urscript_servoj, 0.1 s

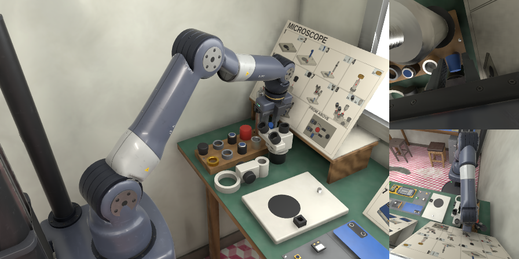R joints -13 54 56 8 68 -79, 629 161 88, 0 13 -99, 100 -2 0, 30. Torso joints 408. Base. Camera -2 -611 766, 34 75 -57, 89 -45 -6
servoj([-0.2268, 0.9387, 0.9796, 0.1399, 1.1908, -1.3773])
rq_move(186)
set_torso([0.408])
set_base([0.000, 0.000, 0.0000])

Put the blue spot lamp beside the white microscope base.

servoj([-0.2275, 0.9489, 0.9851, 0.1408, 1.1742, -1.3787])
set_base([0.000, 0.000, -0.0005])
